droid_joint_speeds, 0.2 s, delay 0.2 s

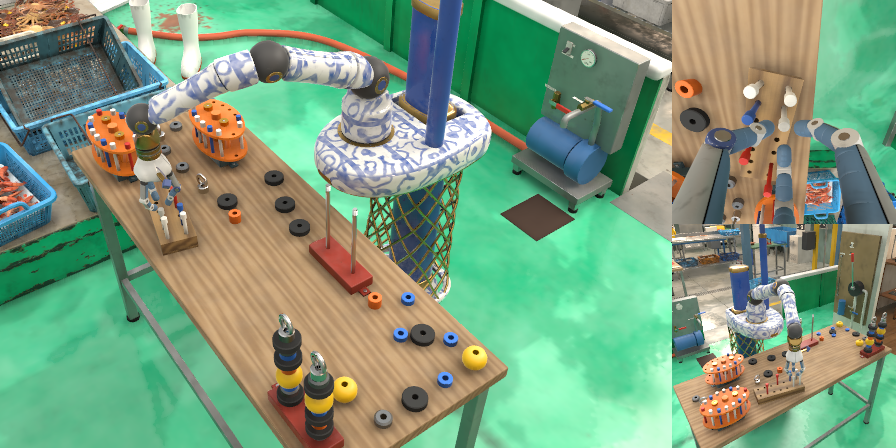R joints -5 59 -31 65 30 64 5, 645 -109 139, 0 0 -100, 86 -52 0, 27, tips 0 -21 147, 19 11 146, -18 11 146. Torso joints 578. Base. Camera 1098 1300 1326, -44 -60 -67, -82 58 1

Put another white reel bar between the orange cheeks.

[0.03, 0.08, 0.04, 0.02, 0.02, -0.10, -0.03, 0.84, 0.000, 0.020, -0.008, -0.015, -0.011, -0.005, 0.014, -0.010, -0.005, 0.000, 0.000, 0.000, 0.00]
